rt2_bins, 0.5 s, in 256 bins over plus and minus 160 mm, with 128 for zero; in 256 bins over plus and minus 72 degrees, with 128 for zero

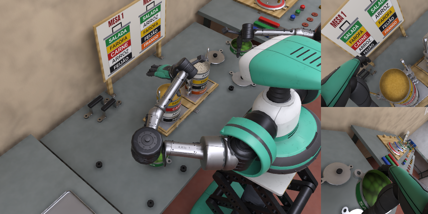R 419 -463 151, 3 -8 -100, 41 -91 9, 96, tips 15 -11 122, 21 112 119, 3 110 123, -13 108 121, -28 105 101. L 485 55 242, 9 -1 -100, -98 17 -9, 96, tips 15 31 112, 21 -124 112, 4 -124 114, -13 -125 110, -29 -118 91. Base. Camera -93 790 1201, 41 -50 -76, -77 -64 0

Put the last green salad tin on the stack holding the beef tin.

0 147 204 197 128 128 176 11 128 128 128 128 128 128 128 128 128 128 128 128 128 128 128 118 205 114 127 128 77 0 128 128 128 128 128 128 128 128 128 128 128 128 128 128 128 128 128 128
